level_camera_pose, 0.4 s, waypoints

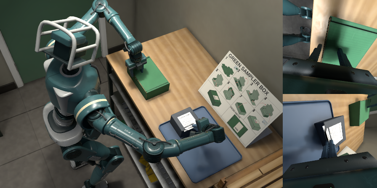R 311 1386 806, -29 74 60, -33 -67 66, 0. L 16 1408 1170, 6 100 3, 87 -6 48, 52. Base. Camera 1490, 2 81 59, 100 -3 0
R578846451471574560467433566000 L504852543506600503587494548052 B500500500

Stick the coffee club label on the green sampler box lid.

R577839453471574560467433566000 L507843551503600502588496548012
